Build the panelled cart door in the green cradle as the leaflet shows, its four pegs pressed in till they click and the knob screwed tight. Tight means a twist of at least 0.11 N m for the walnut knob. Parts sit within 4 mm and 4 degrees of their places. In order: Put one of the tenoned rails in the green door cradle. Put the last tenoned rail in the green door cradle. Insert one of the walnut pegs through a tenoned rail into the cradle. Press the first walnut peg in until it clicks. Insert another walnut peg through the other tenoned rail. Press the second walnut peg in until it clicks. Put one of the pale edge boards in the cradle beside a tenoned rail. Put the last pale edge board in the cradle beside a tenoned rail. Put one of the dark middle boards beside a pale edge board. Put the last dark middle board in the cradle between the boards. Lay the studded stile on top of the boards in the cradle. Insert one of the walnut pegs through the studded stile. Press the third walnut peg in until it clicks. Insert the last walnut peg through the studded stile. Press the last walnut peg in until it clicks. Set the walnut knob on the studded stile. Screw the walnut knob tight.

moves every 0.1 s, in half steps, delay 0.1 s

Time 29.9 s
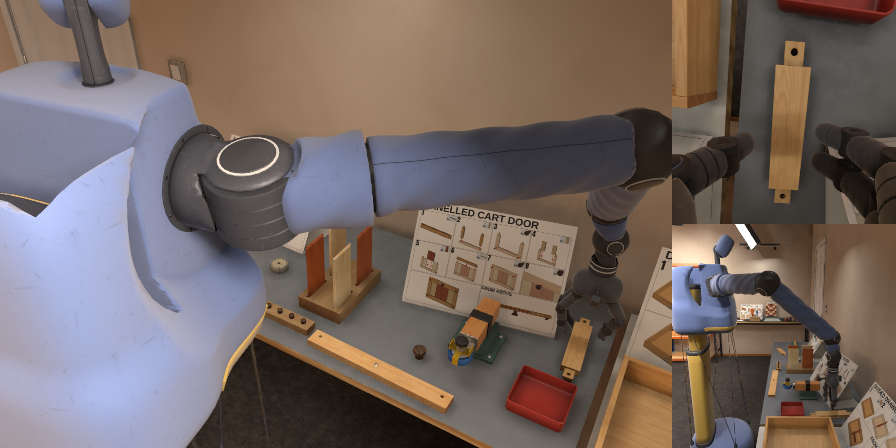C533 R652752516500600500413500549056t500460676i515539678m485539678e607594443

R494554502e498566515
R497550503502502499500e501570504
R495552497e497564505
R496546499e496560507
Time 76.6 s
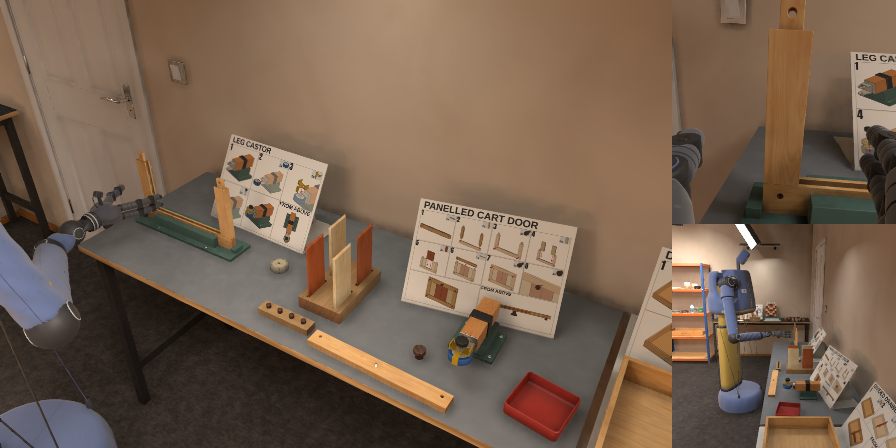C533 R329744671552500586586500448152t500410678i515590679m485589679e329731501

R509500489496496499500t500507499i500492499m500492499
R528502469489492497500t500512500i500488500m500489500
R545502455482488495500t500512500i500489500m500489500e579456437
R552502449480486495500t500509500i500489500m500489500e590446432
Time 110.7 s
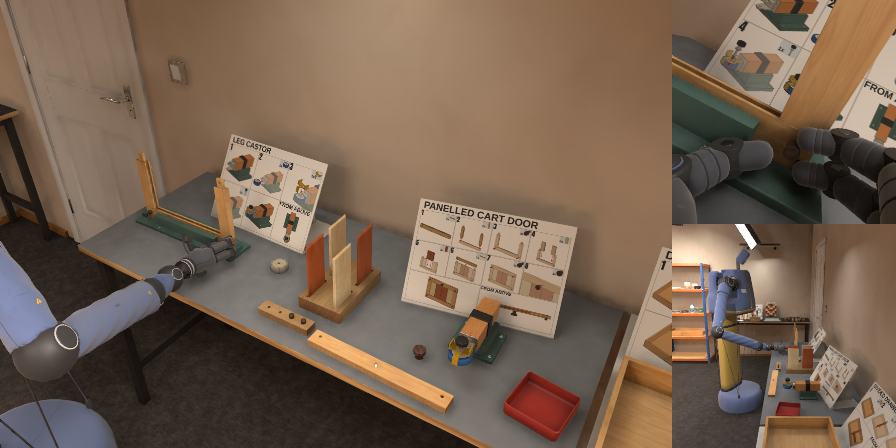C533 R405765630541517590587464467019t500478659i515521660m485519659e352706455

R483496476511512509500
R484496482509510510500t500501500m500498500
Rt500502500m500495499
hold
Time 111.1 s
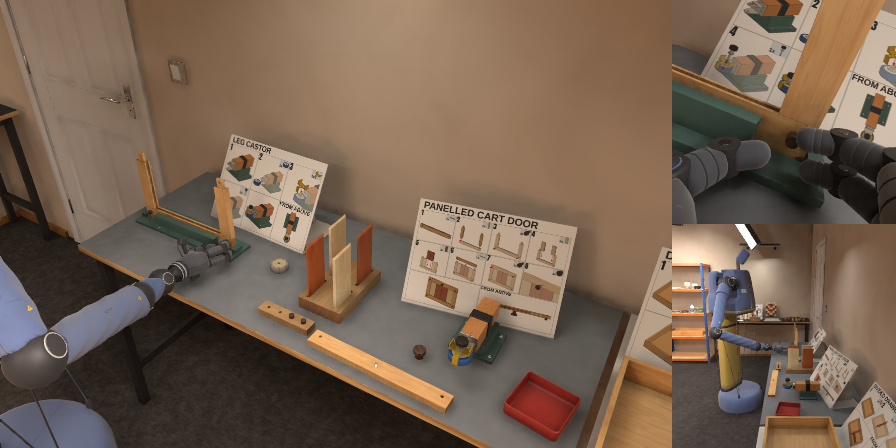C533 R403765626546515587587471459020t500478659i515519660m485522661e347708452

R499500502t500502500
hold
hold
R498496501t500504500i500495500m500494500
R504496499502500499500
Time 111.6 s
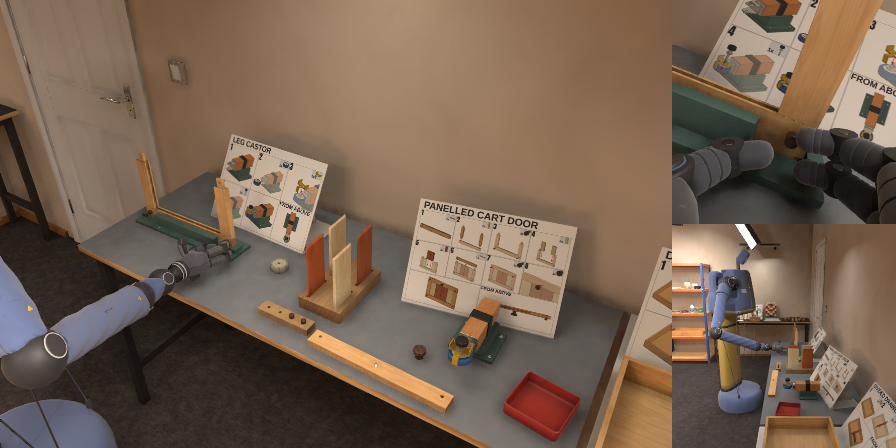C533 R404765626546515587586471459017t500479659i515519660m485520661e347709453

R508494500502502501500t500504500i500495500m500494500
R508494500t500504500i500495500m500494500
R506494500501502502500i500495500m500494500
R508494500501502502500t500504500i500495500m500494500
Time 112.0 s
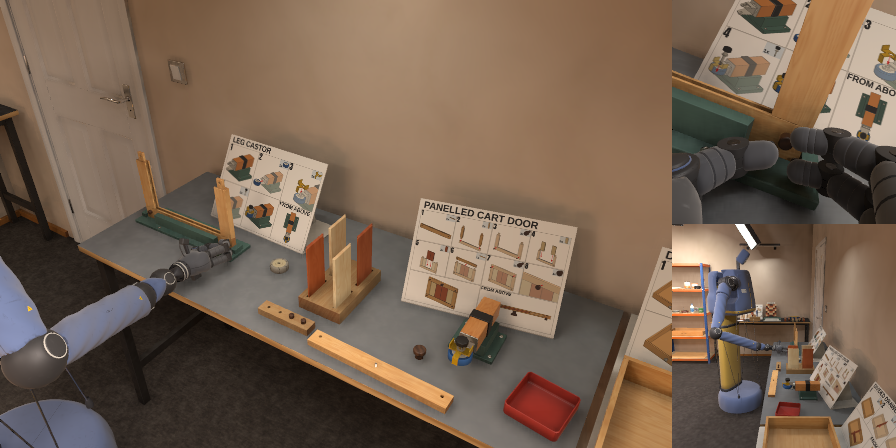C533 R405764626547514587586472458007t500484659i515514660m485513661e347709453

R507494502502502501500t500505499i500495499
R507496504t500505499i500496500
R506498507t500500499i500499500m500499499
R505496509t500503498i500497499m500496498e510498507
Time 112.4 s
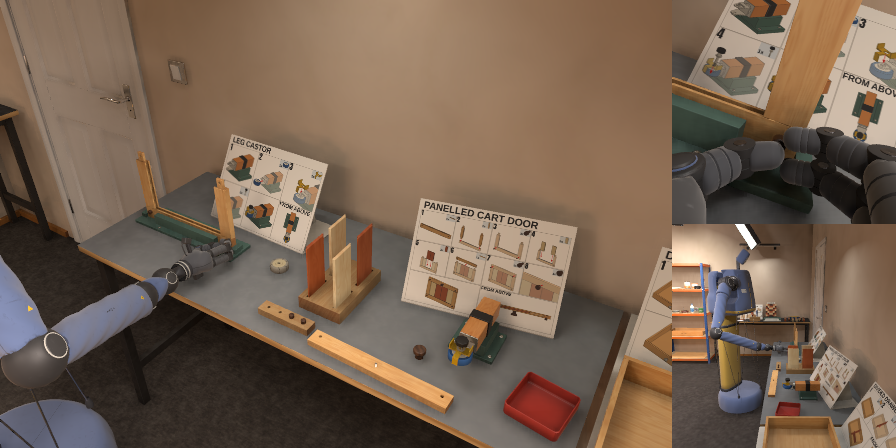C533 R407764626548513587586474456000t500489659i515508660m485507661e347709453

R503496510t500507496i500494497m500493496
R505496511t500511493i500490494m500490494
R506496513t500511494i500491494m500491494
R508496514i500492495m500492495
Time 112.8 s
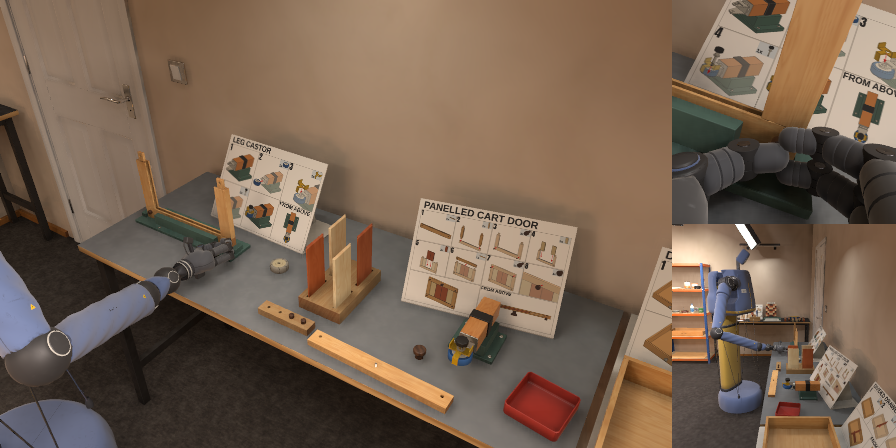C533 R408764627548513587586474457000t500493655i515504658m485504658e348709455

R509496516
R511494517t500507497i500494497
R512494519m500493497
R509494518m500494497
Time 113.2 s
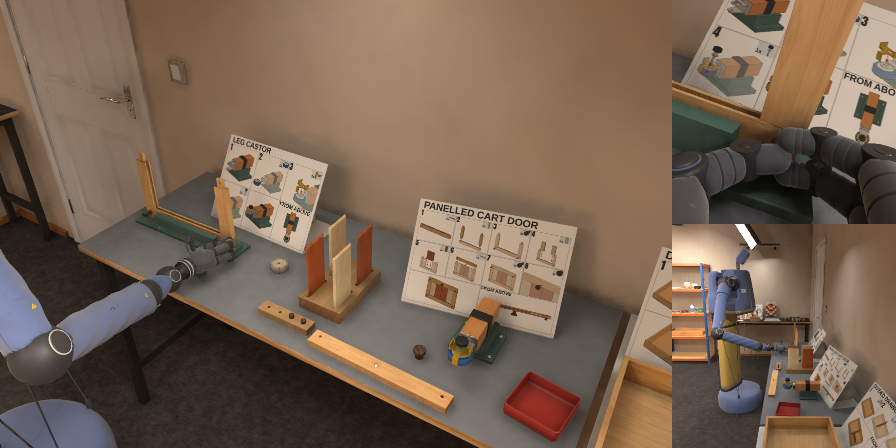C533 R409764629548513587586474457000t500494654i515503657m485503657e348709456

R511494517t500506497
R498496501500500500500i500495497m500495497
hold
hold
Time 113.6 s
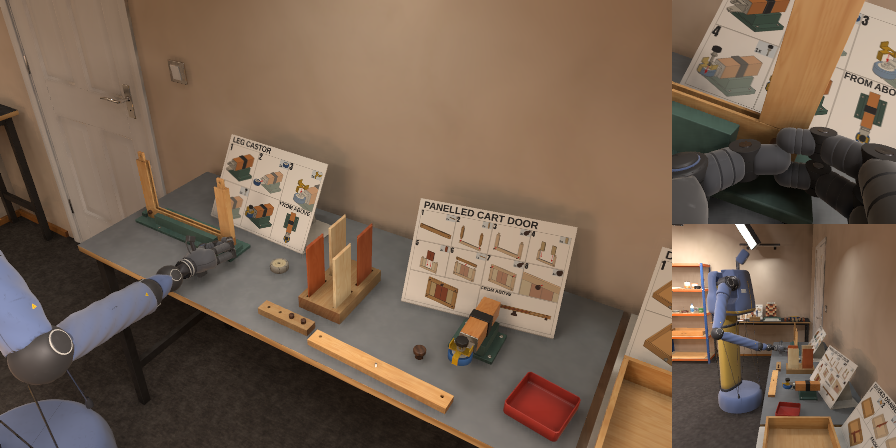C533 R409764629548514587586474457000t500494654i515503657m485503657e348709456

Rt500505497m500496497
Ri500496497
hold
R493494492t500502499i500499499m500499499
R478494469t500498501i500501501m500501501
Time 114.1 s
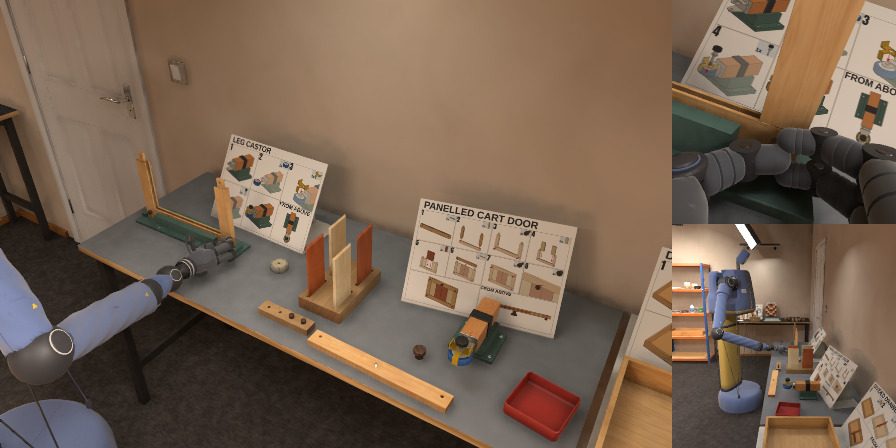C533 R409764629548514587586474457000t500494653i515504657m485503657e348709455

R464488448t500495503i500504502m500504502
R457470440t500493504i500505503m500505503e490472436
R464464450e497470447
R483478476t500499500i500501500m500501500
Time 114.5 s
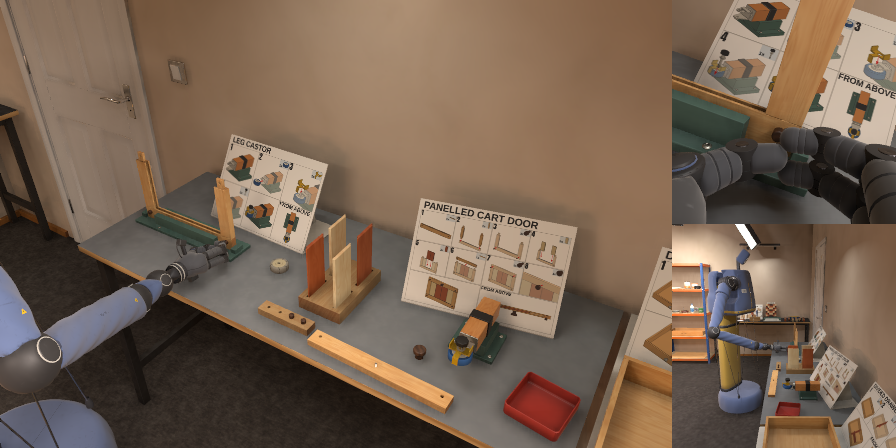C533 R403761620548514587586474457000t500490656i515507659m485507659e346706446

Rt500507496i500494497m500494497
Rt500513493i500490494m500489494
Rt500512494i500490495m500490495
Rt500505499i500495499m500495499
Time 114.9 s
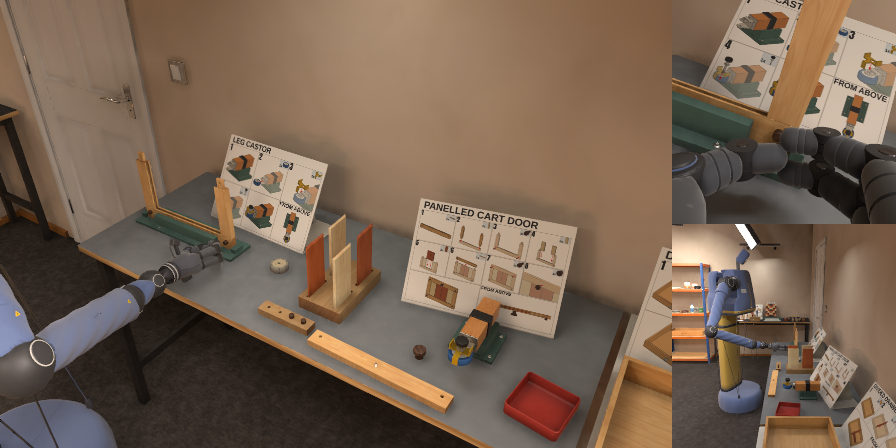C533 R401759617548514587586474457000t500493654i515505657m485504657e345704443

Rt500490512i500511512m500511512
Rt500456527i500539526m500543526
Rt500428523i500564523m500567523
Rt500433511i500564511m500563511
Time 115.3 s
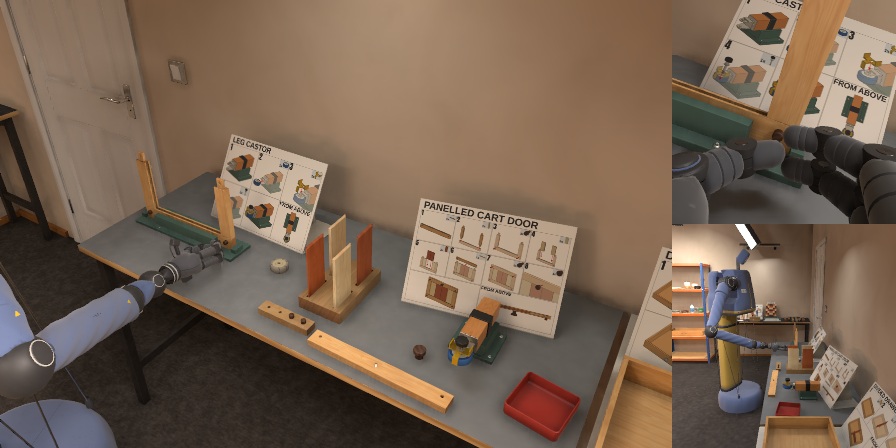C533 R401759617548514587586474457012t500482668i515516671m485516671e345704443

Rt500453496i500551497m500549496
Ri500529494m500528494
Rt500489496i500515495
Rm500505498
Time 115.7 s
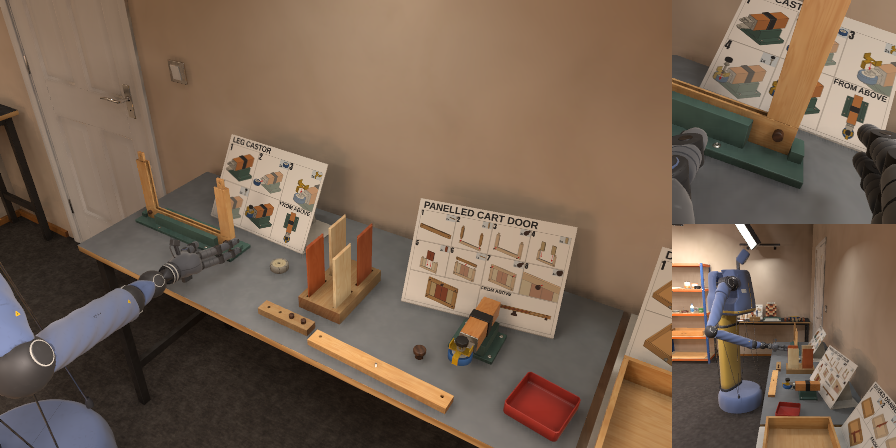C533 R401759617548514587586474457152t500411678i515586681m485586680e345704443

R478484490t500506500i500495499m500493499
R440456466t500513500i500488499m500487499
R427446457t500512500i500489500m500490499
R455466474t500510499i500489499m500490499
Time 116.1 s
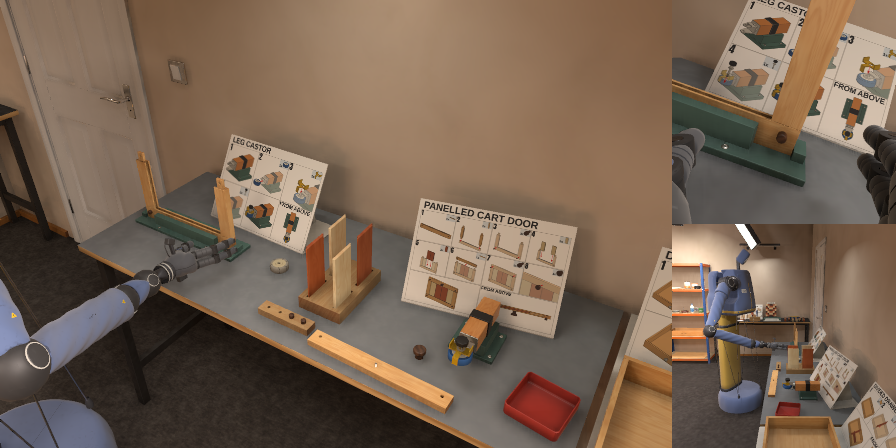C533 R396755613548514587586474457146t500414677i515583679m485583679e344702438

Rt500507500i500488500m500489500
Rt500506500i500489500m500488500
Rt500506500i500488500m500488500
Rt500507500i500488500m500489500
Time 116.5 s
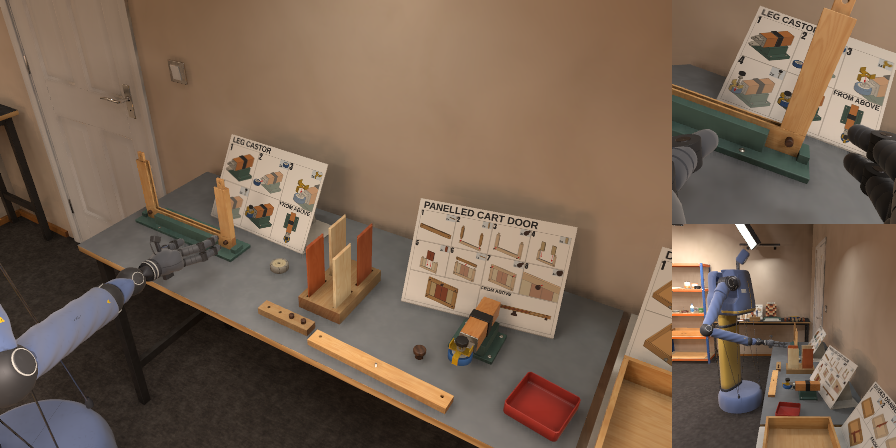C533 R390751610548514587586474457119t500426677i515568678m485568678e342700434

R496496499t500507500i500488500m500488500
Rt500508500i500488500m500488500
R496498499t500509500i500488500m500488500
Rt500509500i500488500m500488500
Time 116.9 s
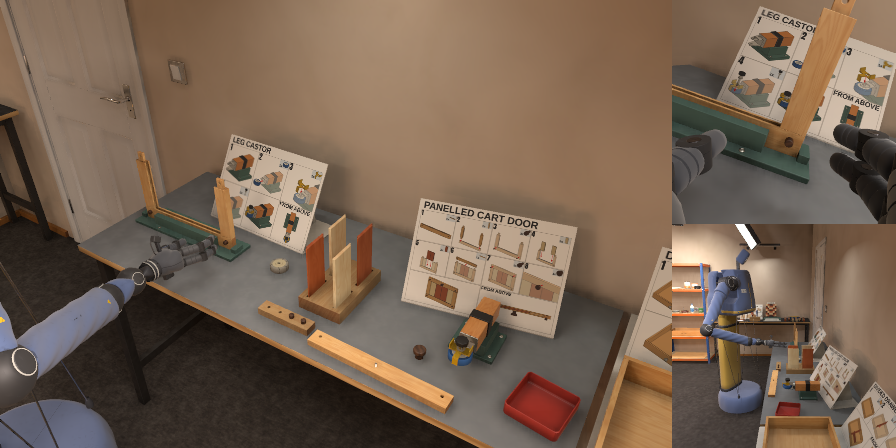C533 R390751610548514587586474457095t500435677i515553678m485553678e342700434

R498498501t500509500i500488500m500488500
Rt500509500i500488500m500488500
Rt500509500i500488500m500488500
Rt500511500i500488500m500488500 B500499501
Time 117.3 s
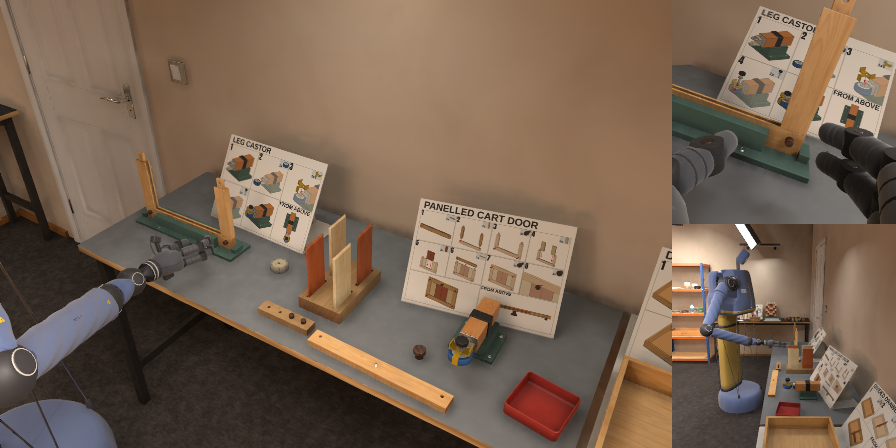C533 R390751610548514587586474457073t500445677i515541678m485541678e342700434

Rt500512500i500488500m500488500 B498494505
Rt500512500i500495500m500495500 B497487511
Rt500512500i500496500m500495500 B495481517
Rt500513500i500498500 B493474523
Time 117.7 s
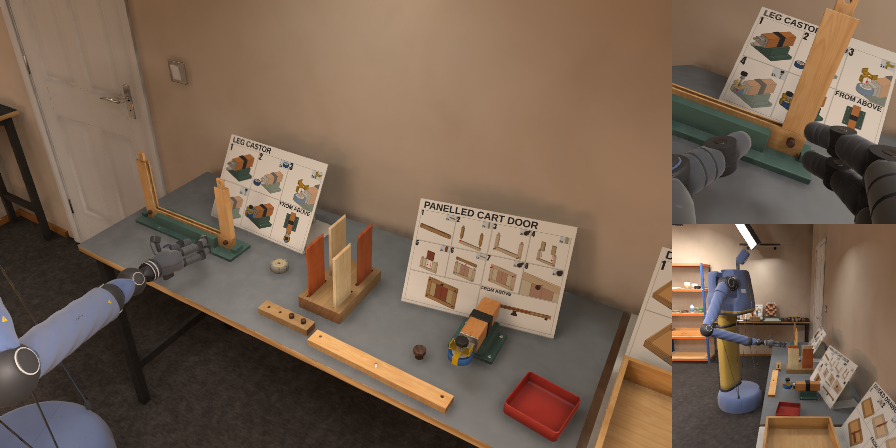C533 R390751610546514588587474459045t500460677i515528678m485528678e346700433

Rt500502499 B492468529
Rt500508497i500492498m500492498 B492463534
Rt500502500i500499500m500499500 B490458537
Rt500510498i500495498m500495498 B489454540
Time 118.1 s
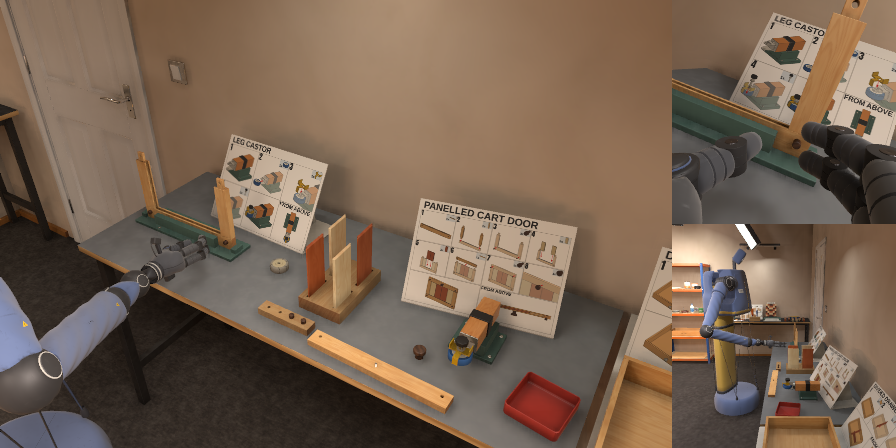C533 R388751610538514592591474467031t500469675i515523677m485523677e362700429

Rt500499501i500503501m500503501 B489452543
Rt500501501 B489451544
B489450544
B489451543
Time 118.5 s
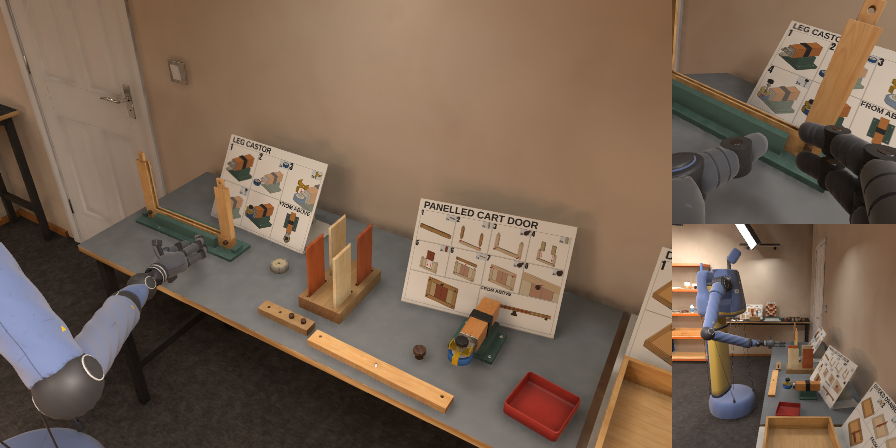C533 R386751610526514596594474478030t500472676i515524678m485524678e383700427

Rm500501500 B489453542
B490456539
B491459536
B492464532
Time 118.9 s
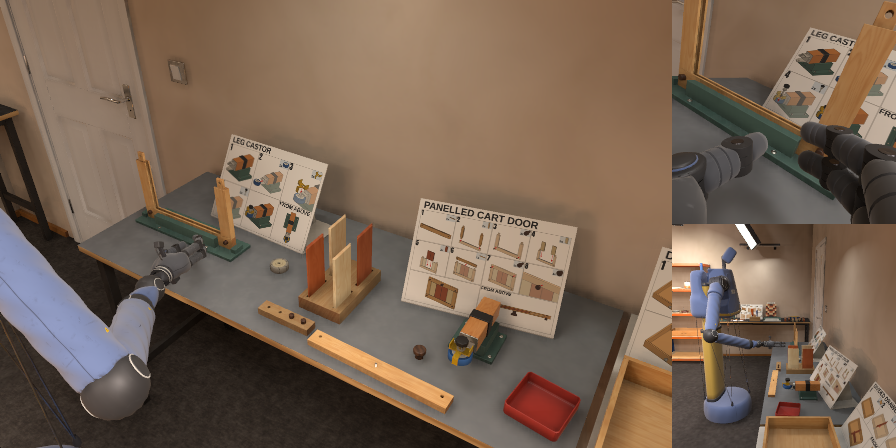C533 R384751609514514598596474490030t500473677i515525678m485525678e403701428

B492470527
B494476521
R496496499 B496483515
B498490509
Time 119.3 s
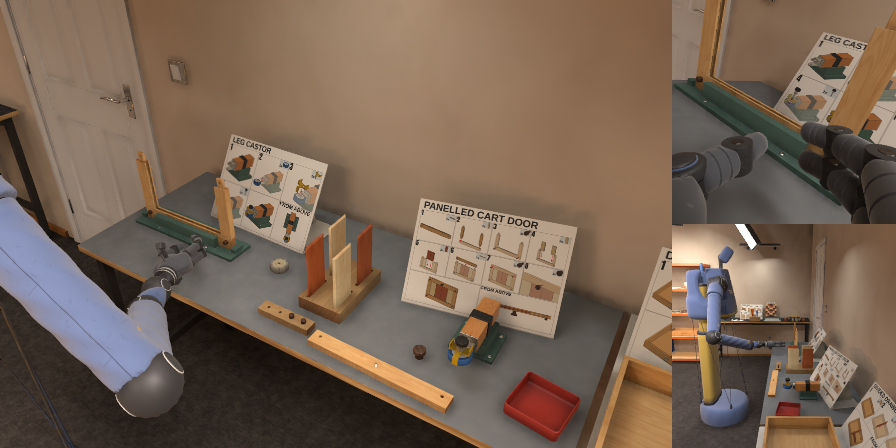C533 R383751609507514599597474497030t500473677i515525678m485525678e414701429

hold
hold
hold
hold
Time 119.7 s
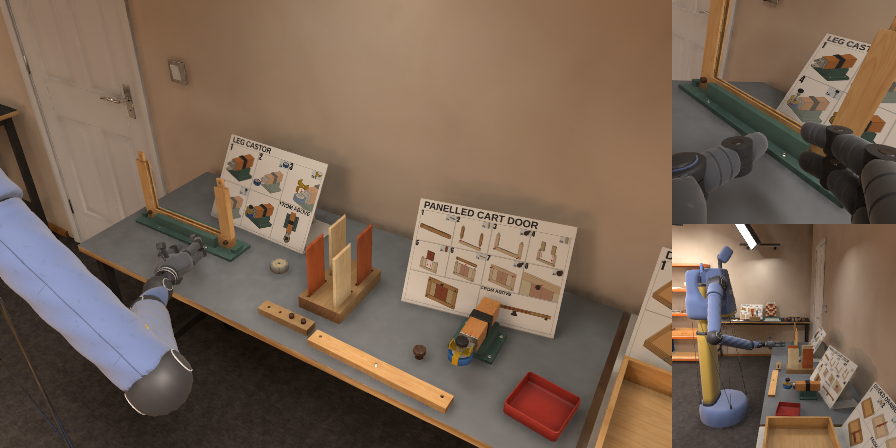C533 R383751609506514599597474498030t500473677i515525678m485525678e415701430

hold
R514488483496488474500
R526478467495476449500
R534474461495470439500
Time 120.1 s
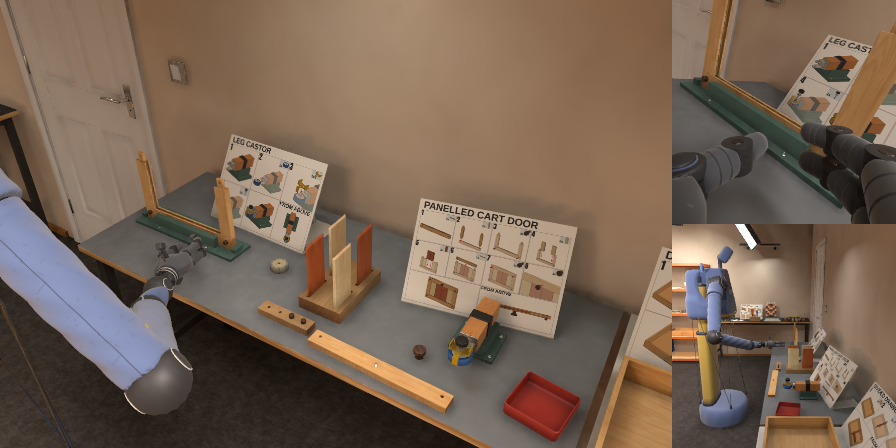C533 R384751608504514599595468501030t500473677i515525678m485525678e417698429

R532476461495468439500
R532474461496466438500
R532472461498466438500e562404484
R533472463500466437500
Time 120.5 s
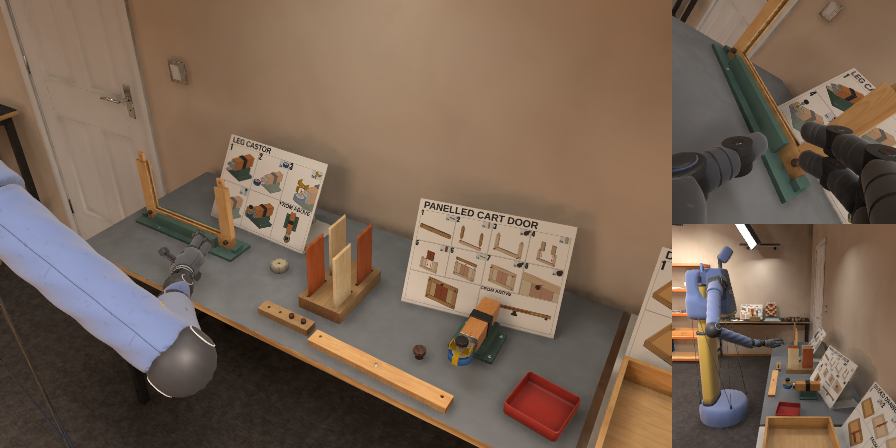C533 R392745598488520597564426523030t500473677i515525678m485525678e434675423

R534472465500466437500
R535472465501466439500
R535474465503466441500
R536474466503466441500
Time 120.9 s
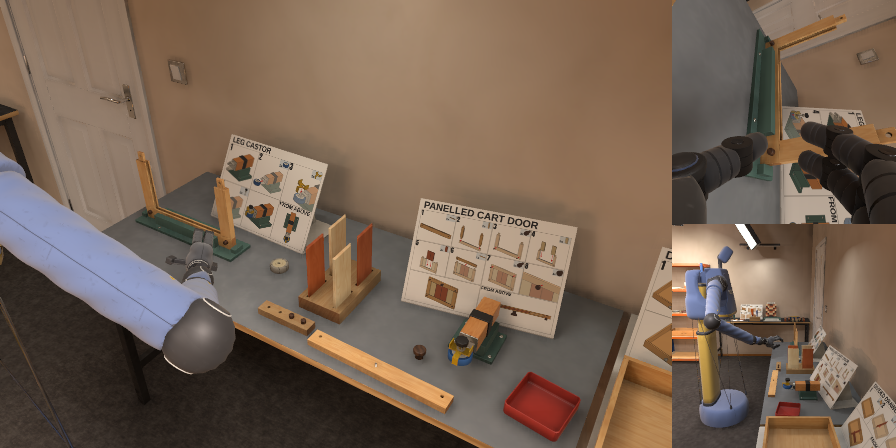C533 R398741592478527594524408532030t500473677i515525678m485525678e441662420

R537474470503464441500
R540472472503462441500
R542474473505462440500
R543474475506462442500
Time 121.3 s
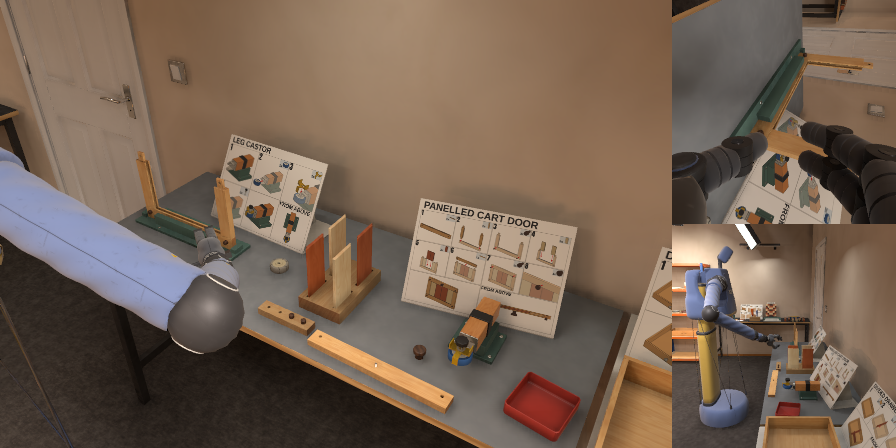C533 R407736585468537588474408529030t500473677i515525678m485525678e446647417

R543474475506462444500
R543474477505462444500
R546474478505460444500
R544474481505458446500
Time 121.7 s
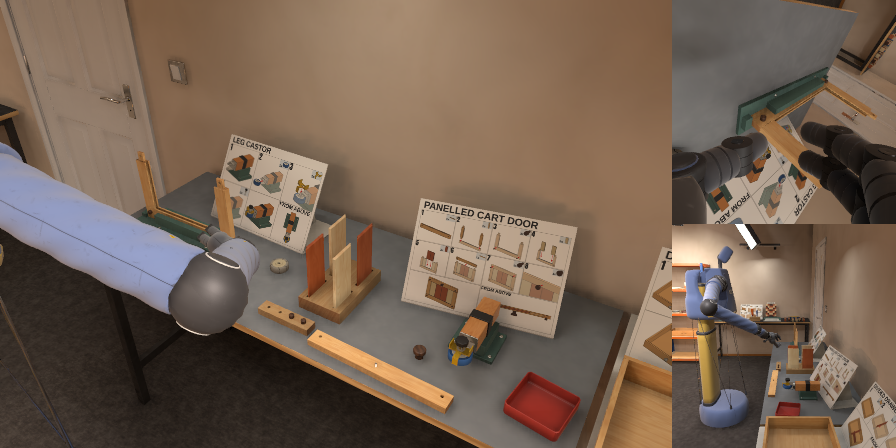C533 R416731579464548580432427512030t500473677i515525678m485525678e449635415

R547474482505458446500
R549472481505456446500
R549472481505456446500
R548474480506454448500
